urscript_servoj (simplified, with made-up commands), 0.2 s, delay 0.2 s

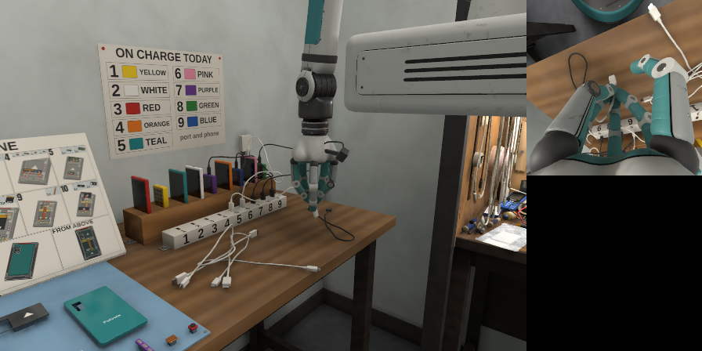R joints 16 41 131 0 8 -32, 407 -100 113, 0 0 -100, 96 27 0, 0, tips 0 -7 145, 48 -15 147, 6 5 144, -5 9 146, -9 -1 146. Torso joints 851. Base. Camera -32 560 354, 65 -72 -23, -74 -67 -1
servoj([0.2803, 0.7119, 2.2798, -0.0037, 0.1456, -0.5503])
rq_move(254)
set_thumb([0.000, -0.007, 0.145])
set_index([0.048, -0.015, 0.147])
set_middle([0.006, 0.005, 0.144])
set_ring([-0.005, 0.009, 0.146])
set_little([-0.009, -0.001, 0.146])
set_torso([0.851])
set_base([0.000, 0.000, 0.0000])

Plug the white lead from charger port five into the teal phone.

servoj([0.1563, 0.5257, 2.2282, -0.0869, 0.3599, -0.0283])
rq_move(255)
set_thumb([0.000, 0.008, 0.134])
set_index([0.048, -0.015, 0.146])
set_middle([-0.003, -0.004, 0.135])
set_ring([0.002, -0.003, 0.137])
set_little([0.004, 0.001, 0.139])
set_base([0.000, 0.000, 0.0001])
